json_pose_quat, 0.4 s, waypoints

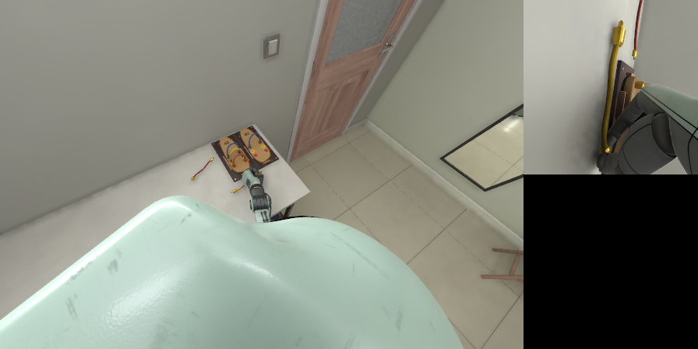R 412 375 835, 82 16 -56, -19 98 0, 4, tips 19 39 149, 21 72 151, 8 53 89, -14 48 79. Base. Head 43 60. Camera 79 45 1653, 37 34 -87, 68 -74 0
{"arm": {"position": [0.412, 0.375, 0.835], "rotation": [0.469, -0.082, 0.878, 0.045], "gripper": 0.004, "thumb": [0.019, 0.039, 0.149], "index": [0.021, 0.072, 0.151], "middle": [0.008, 0.053, 0.089], "ring": [-0.014, 0.048, 0.079]}, "base": [0.000, 0.000, 0.000], "head": [0.743, 1.049]}

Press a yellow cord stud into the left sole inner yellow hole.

{"arm": {"position": [0.412, 0.374, 0.834], "rotation": [0.469, -0.083, 0.878, 0.044], "gripper": 0.000, "thumb": [0.021, 0.050, 0.145], "index": [0.024, 0.058, 0.146], "middle": [0.008, 0.052, 0.087], "ring": [-0.014, 0.048, 0.077]}, "base": [0.000, 0.000, -0.001]}
